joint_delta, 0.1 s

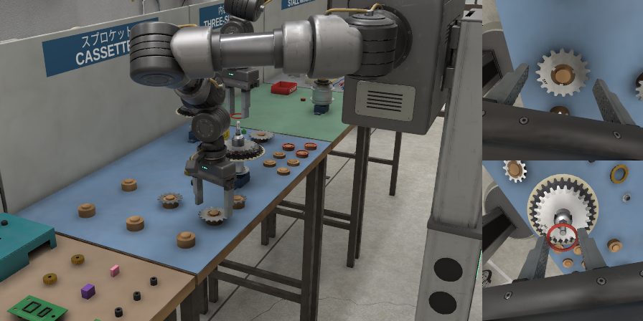R joints 107 -2 -108 97 -70 15 114, 468 9 210, 0 0 -100, 97 -25 0, 40. L joints 91 32 -123 118 -60 -14 68, 416 235 46, 0 0 -100, 97 -25 0, 89. Torso joints 825. Base. Camera -190 1253 648, 43 -82 -38, -89 -46 0

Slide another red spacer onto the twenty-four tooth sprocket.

R494500496499503493499460 L500499500500500501500500
